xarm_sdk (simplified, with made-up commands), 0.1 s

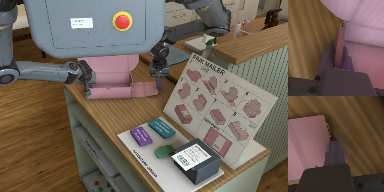R 466 -274 24, 10 -3 -99, -9 -100 2, 0. L 524 82 28, 65 -5 -76, -8 -100 0, 13. Base. Camera -750 -5 801, 82 -13 -56, -15 -99 1
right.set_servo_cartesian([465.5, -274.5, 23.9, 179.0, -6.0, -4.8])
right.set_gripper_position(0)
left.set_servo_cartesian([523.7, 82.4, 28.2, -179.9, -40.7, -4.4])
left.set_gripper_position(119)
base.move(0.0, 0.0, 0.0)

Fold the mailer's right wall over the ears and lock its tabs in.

right.set_servo_cartesian([466.1, -264.1, 40.2, 179.8, -6.0, -4.8])
left.set_servo_cartesian([522.4, 81.7, 19.1, -179.9, -41.7, -4.9])
left.set_gripper_position(34)
